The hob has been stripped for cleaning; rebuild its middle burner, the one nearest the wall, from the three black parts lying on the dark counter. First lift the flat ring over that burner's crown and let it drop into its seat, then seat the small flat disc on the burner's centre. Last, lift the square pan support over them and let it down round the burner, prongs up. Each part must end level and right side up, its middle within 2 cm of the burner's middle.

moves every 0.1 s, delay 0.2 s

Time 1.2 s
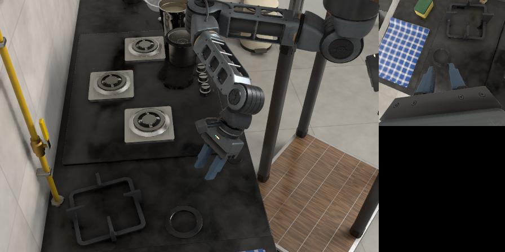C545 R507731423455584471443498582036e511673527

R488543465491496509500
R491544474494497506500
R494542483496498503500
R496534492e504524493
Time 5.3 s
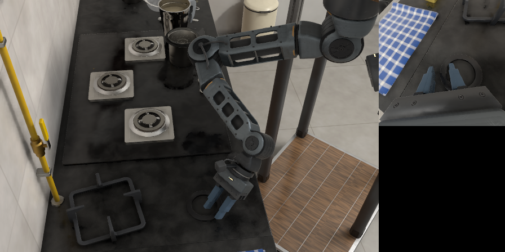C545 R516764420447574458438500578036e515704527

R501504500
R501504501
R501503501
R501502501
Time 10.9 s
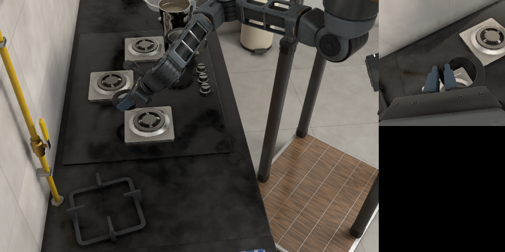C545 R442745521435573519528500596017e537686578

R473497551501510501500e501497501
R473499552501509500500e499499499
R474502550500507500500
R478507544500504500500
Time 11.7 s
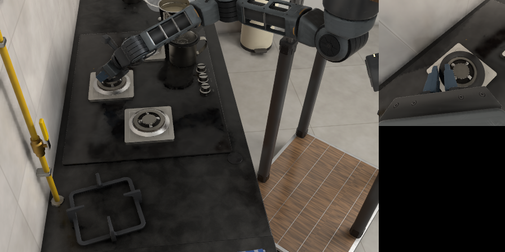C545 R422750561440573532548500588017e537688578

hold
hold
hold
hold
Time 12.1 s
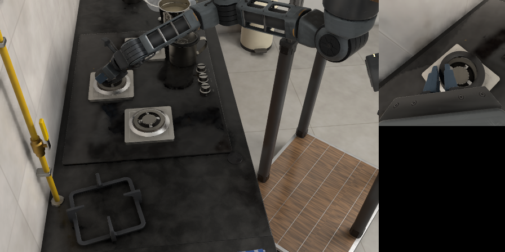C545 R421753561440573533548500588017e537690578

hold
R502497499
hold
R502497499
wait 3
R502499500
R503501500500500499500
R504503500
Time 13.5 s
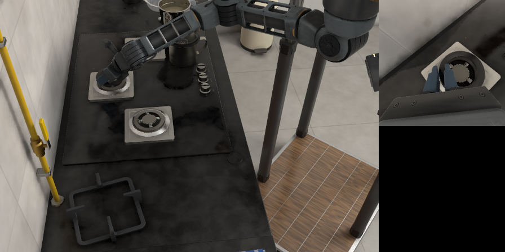C545 R422754560440573532547500588017e538691578

R502503501
R502504500
R501504500
R501504500
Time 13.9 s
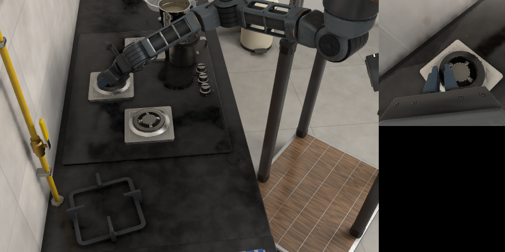C545 R423757560440573532547500588017e538692578

R501503500
R502502500
R502502500
R501498500
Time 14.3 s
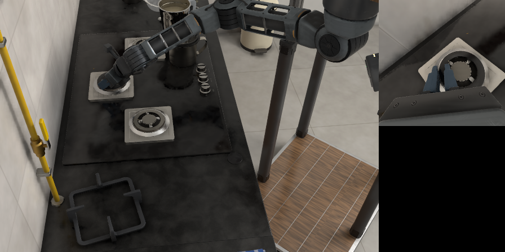C545 R423759560440573532547500588017e538693577

hold
hold
R502498500
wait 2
R502498500500500500510
R502498500500500500505
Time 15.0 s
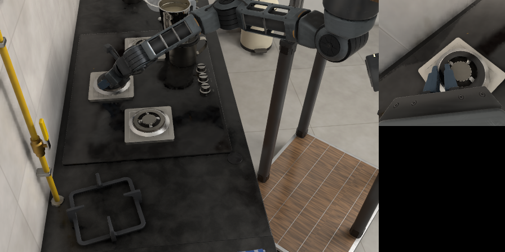C545 R423759560440573532547500588017e538694577

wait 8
R501498501
hold
hold
R501487501
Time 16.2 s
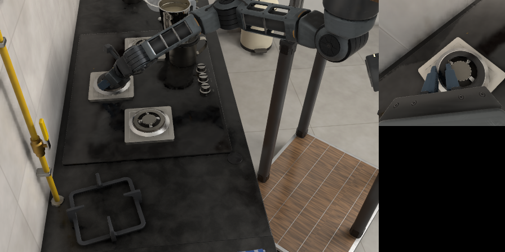C545 R423759560440573532547500588021e538693577

R501476497500499500540
R502468484500495500540
R503469468500491500540
R504476454500486500540
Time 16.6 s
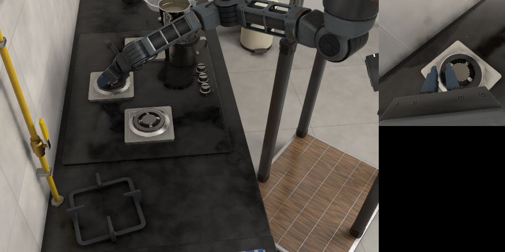C545 R423752558439573530545500590022e538689578

R506486446500483499540
R512494446500481499540
R519496450500480500533e502495503
R527498460500481500500e508494510
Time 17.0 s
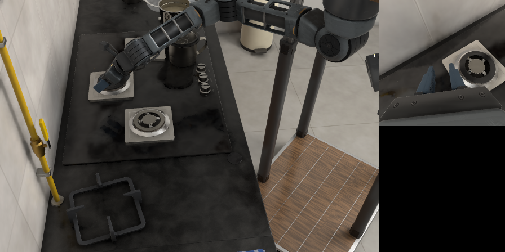C545 R424746537435574516523499597045e536686577

R532498464499480499500
R534499470499480499500
R535498473500480500500
R536499477500481500500
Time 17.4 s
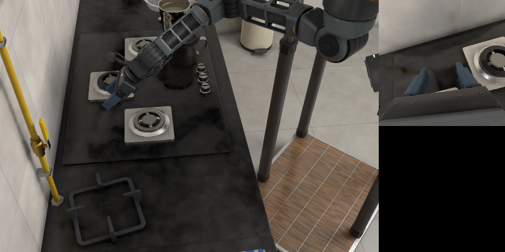C545 R436745521433574497495500600069e541684582

R537498477500480499500e514490514
R537498479500480499500e513486513
R537498481500480499500
R537500482500480499500
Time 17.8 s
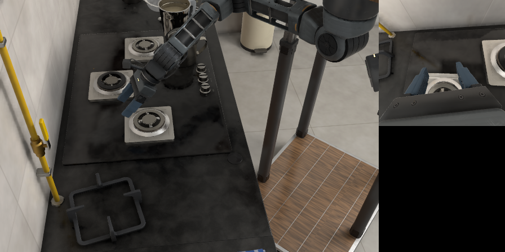C545 R450745511437575479467499594069e547680588

R536497483500480499500
R538498483500480499500
R538498484500480499500e508479506
R538499485500480500500e505477502
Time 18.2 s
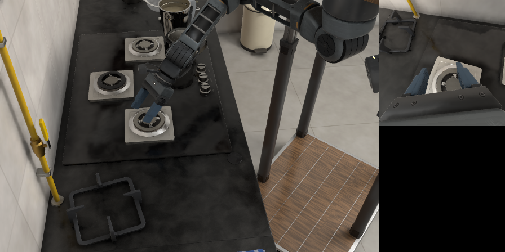C545 R465746503447576462442500581069e551675592

R538499486501481500500
R539500485501481499500
R540497485501480499500
R542498485500479499500
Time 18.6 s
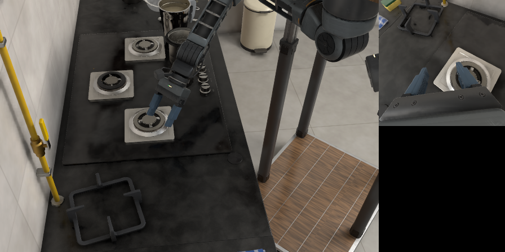C545 R480746496459576450422499562069e553666592

R543498485500480500500
R543499485500480500500
R544499484501480500500
R546499484501480499500
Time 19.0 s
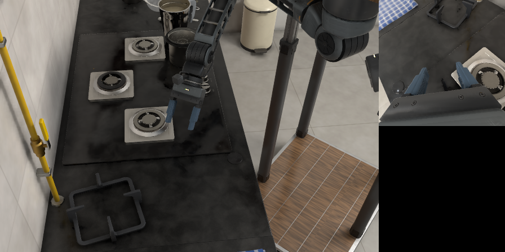C545 R497746489476577440407499537069e555661593

R550499483501480499500
R553500482501480500500
R555502481500481500500
R554510481500483500500
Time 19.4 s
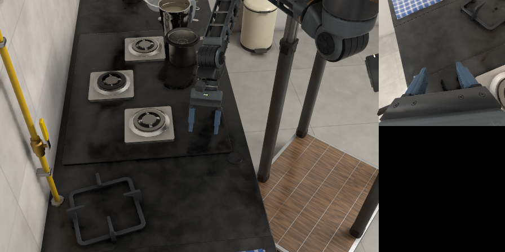C545 R517746481494578437400500509069e554663593

R549519483500486500500
R535527488500492500500
R522531493
R510527498
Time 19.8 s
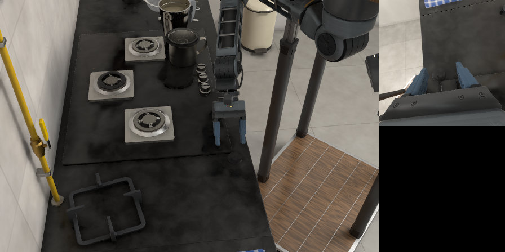C545 R537755473506578437401499490069e549668590

R504519500
R500508501
R500502500
hold
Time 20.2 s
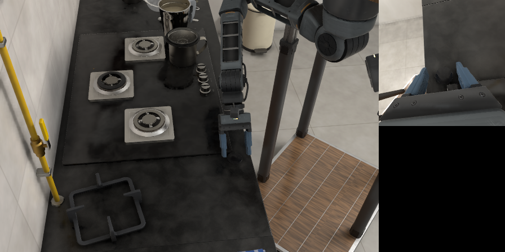C545 R538762473506577437401500490069e548677589

hold
R501498501
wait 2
R501500500
R500501500501500500500
R500502501
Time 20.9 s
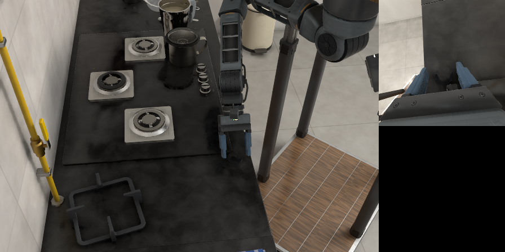C545 R538763473506578437401500490069e548677589

R500502501
R501504501
R501504500
R501504500
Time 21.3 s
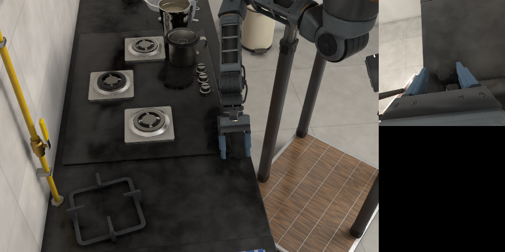C545 R538764473506578438401500490069e548678589

R501504500
R501504500
R501503501
R501498500
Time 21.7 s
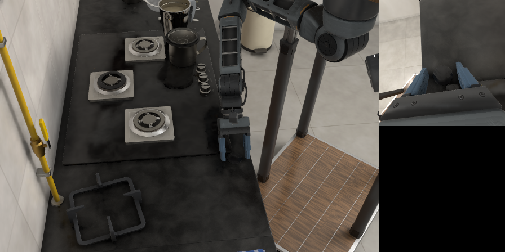C545 R538767473506578438401500490069e547680588

hold
hold
R501499501
hold
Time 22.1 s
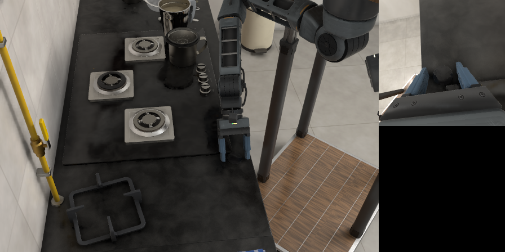C545 R538767473507578438401500490069e547680588

hold
R501497501
R501497501500500500460
R501497501500500500460
R501498500500500500460
R501498500
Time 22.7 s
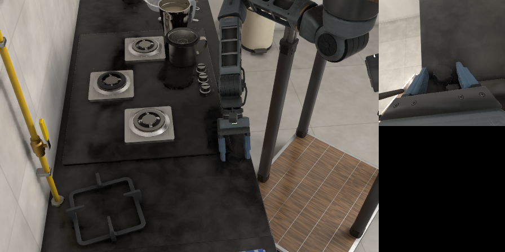C545 R538766473507578438401500490069e548680589

R501498500500500500460
R501498500500500500460
R501498500500500500490
R501498501500500500490
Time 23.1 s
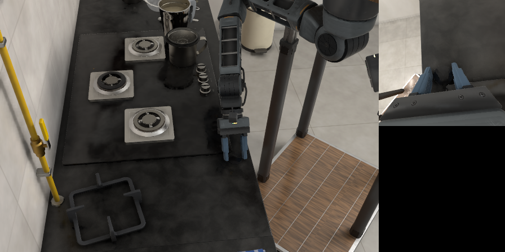C545 R538766473507578438401500490048e547680588

R501498501500500500490
R501493500
R501486500
R502479501
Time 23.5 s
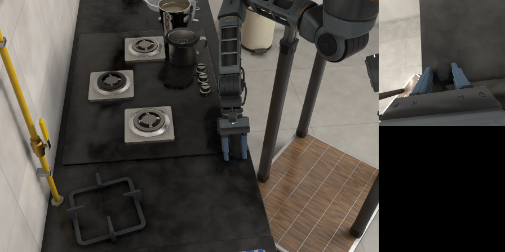C545 R538765473507578438401501490048e547679588

R501476501
R501478500
R501482500
hold
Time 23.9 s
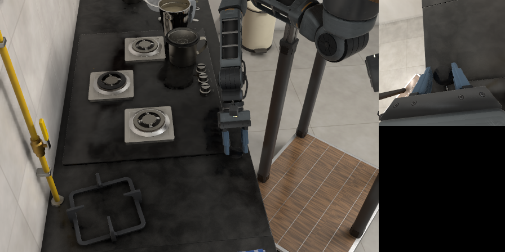C545 R538757473507578438401501490048e548671589

hold
R501498500
hold
R501497501
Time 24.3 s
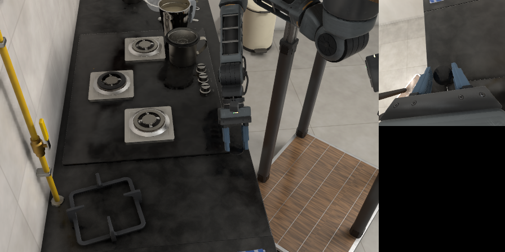C545 R538755473507578438401501490048e548670589

R496491504
R489485507
R475485513499505501500
R463489519499510501500
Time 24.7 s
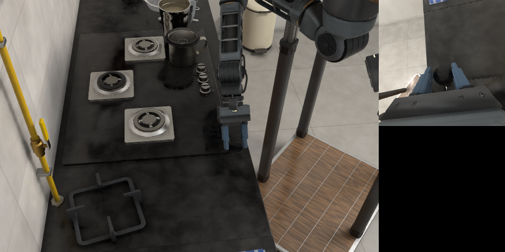C545 R535752474507578438401501490048e549666589

R455492524500515500500
R453495524500518500500
R454497523500520500500
R458497521500520500500
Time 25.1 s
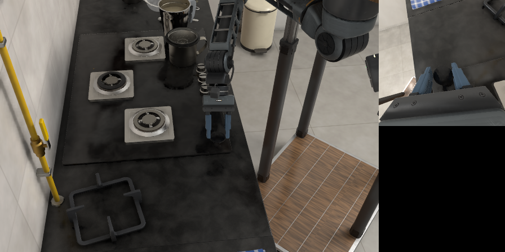C545 R518749483495578438400500509048e555664593

R461497520500519501500
R464497519500519501500
R465497518500520500500
R466497518500520500500
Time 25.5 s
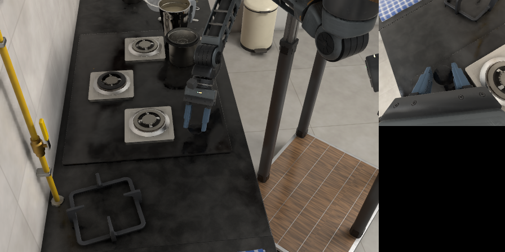C545 R501749492477578441407500536048e557660594

R467497518500519501500
R468497518500519501500
R469497518500520500500
R470497518500520500500
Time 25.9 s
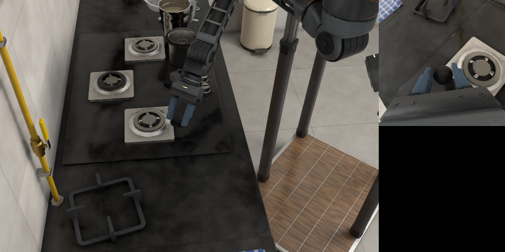C545 R487748500462578450421500561048e558664595

R470497518500520501500
R471497518500519501500e497518499
R471497520500520500500
R471496519500519500500
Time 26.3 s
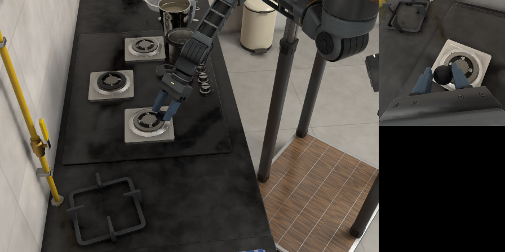C545 R473748509448578465444500583048e558672596

R472497520500519500500
R472496521500519501500
R472497522500520501500e491512493
R472497522500520501500e489508492
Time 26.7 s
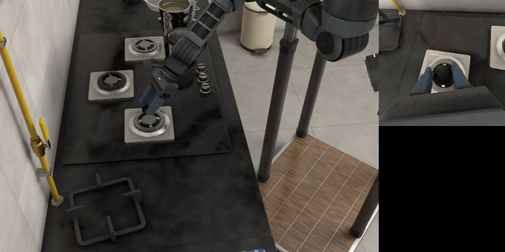C545 R462748517442578478465500594048e555678594

R473497524500520500500
R473496525500519500500
R472494527500519500500
R474497528500519500500
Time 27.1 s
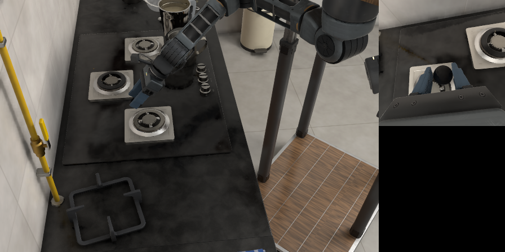C545 R450747527438578495493500600048e550681591

R474496532500520501500
R475496535500519501500e489500490
R477496541500519500500
R479496546501519500500
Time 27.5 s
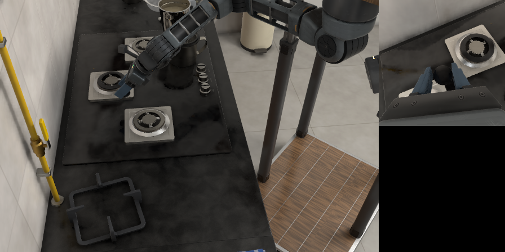C545 R438746542439578515524501597048e545683587

R480499550501518500500
R480500551500515501500
R483506544500509501500
R488511534
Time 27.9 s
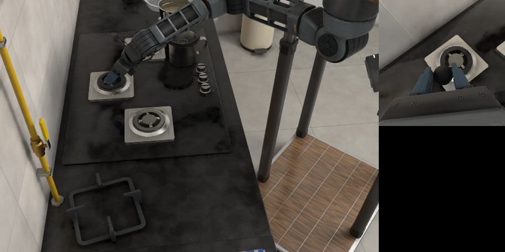C545 R431747561444578528545500589048e543684584

R494514519
R499512508
R501507501
hold
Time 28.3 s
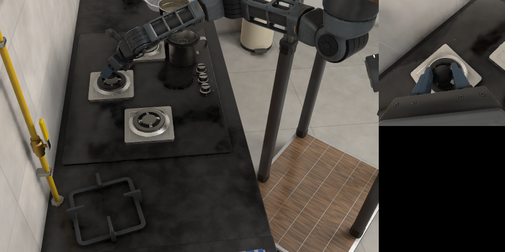C545 R427753570444578530547500588048e542688583

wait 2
R501498500
R501500501
R502502501
R502502501
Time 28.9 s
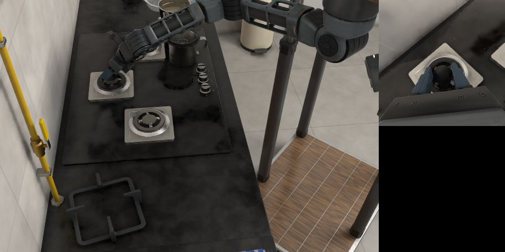C545 R427754570444578530547500588048e542688583

R502502501
R502502501500500499500
R502502500
R501502500
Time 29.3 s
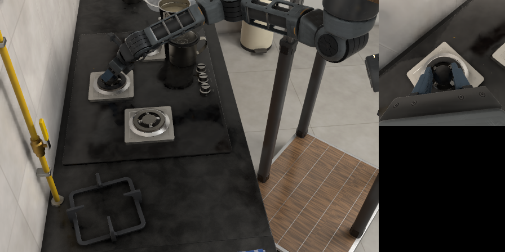C545 R427756571445578530547500588048e542689583

R501503500
R501503500
R501502500
R502498500
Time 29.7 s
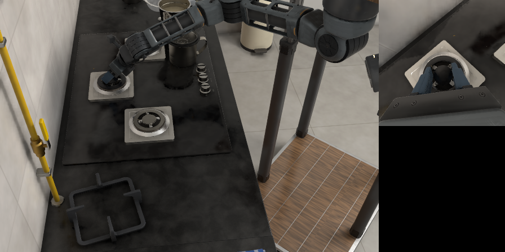C545 R427758571445578530547500588048e542690582

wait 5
R501498501500500500510
R501498501500500500503
hold
hold
hold
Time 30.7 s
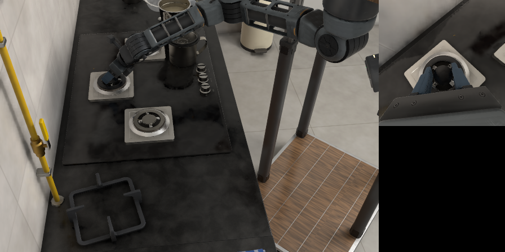C545 R427758571445578530547500588048e542690583

hold
hold
hold
R502486499
R502474497500499501519
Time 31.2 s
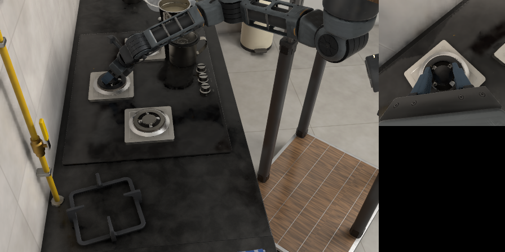C545 R427758571445578530547499588051e542691583

R502465487500498501500
R503465473500497500500
R503470457500495501500
R504481448500493501500
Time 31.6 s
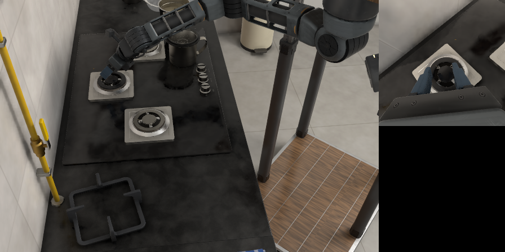C545 R427745563444578528544500590057e542684583

R504490442500492501500
R504494441500492501500
R504497440500491501500
R504498442500491501500
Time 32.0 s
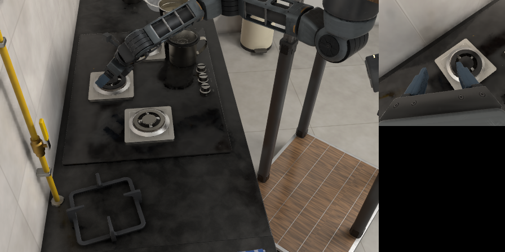C545 R428742542440577522535500594070e537682578

R504498439500490501500e483499478
R505498441500490501500e483498477
R506498439500489501500
R507498440500489501500
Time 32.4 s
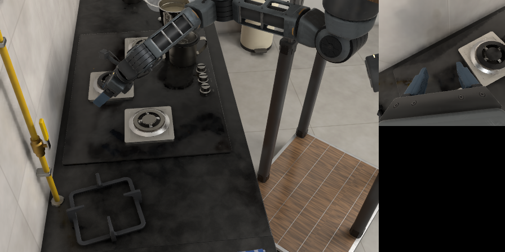C545 R428742514436576513520500598070e530682570

R508497440500488502500
R509497440500488502500
R510498440500489502500
R510498441500489501500
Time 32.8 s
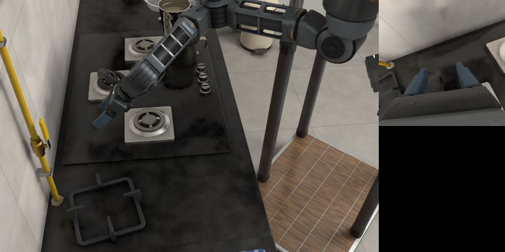C545 R430742492434575504505500600070e523683560

R511498441500489501500e487500470
R512498442500489501500e487499468
R513498442500490502500e488500467
R513498443499491501500
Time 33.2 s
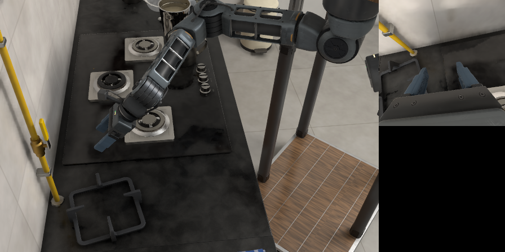C545 R433741467433574493490499599070e517683547

R514497442499491501500
R515498441499491501500
R515498442500491501500
R515498443500492501500
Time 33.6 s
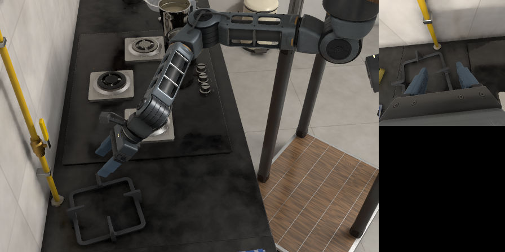C545 R438742443433573484477500597070e513685533

R516499443499493501500
R515502445499495501500e497502455
R513507452
R510511462
